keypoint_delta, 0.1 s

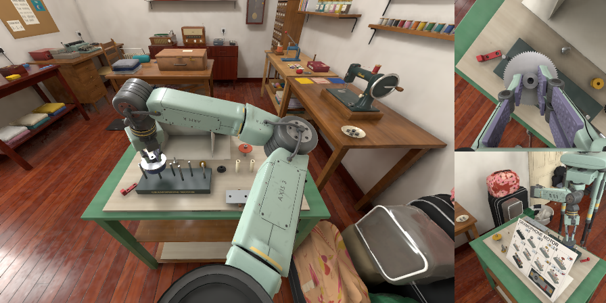R -259 390 407, -22 94 24, 77 2 63, 20. Camera 1315, 0 67 74, 100 0 0

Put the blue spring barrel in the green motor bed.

R501528500502500503495500497
